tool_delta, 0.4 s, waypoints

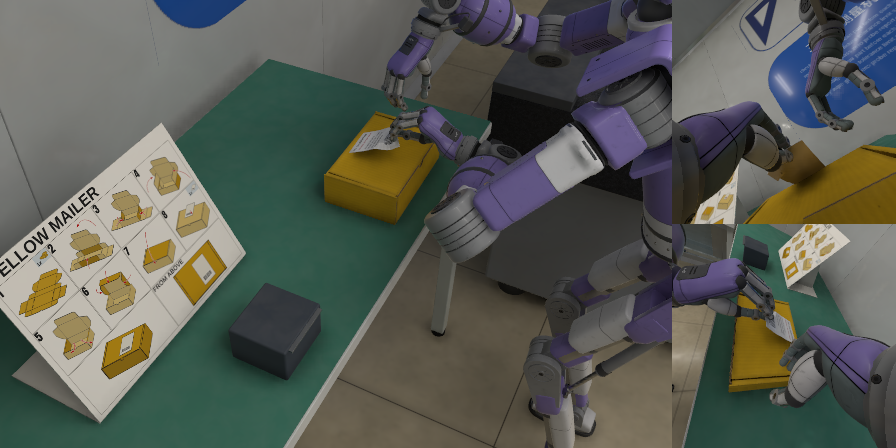R 161 888 1326, 17 99 -1, -84 14 -53, 40, tips 15 19 125, 21 74 125, 4 74 125, -12 75 122. L 122 886 1208, -79 46 41, 41 89 -21, 0, tips 16 -41 123, 21 -50 125, 5 -50 125, -12 -45 119. Base. Camera 1821, 0 69 72, 100 1 0

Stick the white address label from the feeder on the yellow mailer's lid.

R518577504500498495499t500500500i500500500m500500500r500500500 L500522499510500500500t504469483i497522488m500513492 B500500500
